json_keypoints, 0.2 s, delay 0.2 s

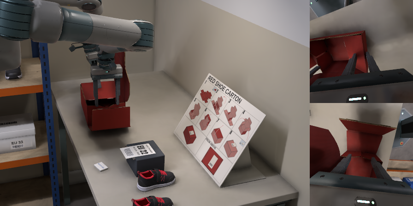R 538 73 112, 0 1 -100, -94 34 0, 80. L 614 292 103, 8 -20 -98, 34 92 -17, 37. Base. Camera -313 -1428 898, 54 73 -42, 81 -58 3
{"right": {"points": [538.0, 72.8, 231.6, 585.0, 56.4, 111.6, 491.4, 90.5, 111.6]}, "left": {"points": [604.5, 316.0, 219.9, 623.6, 318.0, 98.1, 603.9, 265.2, 107.5]}, "base": [0.0, 0.0, 0.000]}

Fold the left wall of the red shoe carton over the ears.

{"right": {"points": [538.4, 72.0, 223.7, 584.9, 55.6, 103.4, 490.9, 89.7, 104.0]}, "left": {"points": [595.7, 306.7, 195.6, 632.0, 312.6, 77.8, 611.8, 259.0, 82.9]}, "base": [-0.1, -0.1, 0.000]}
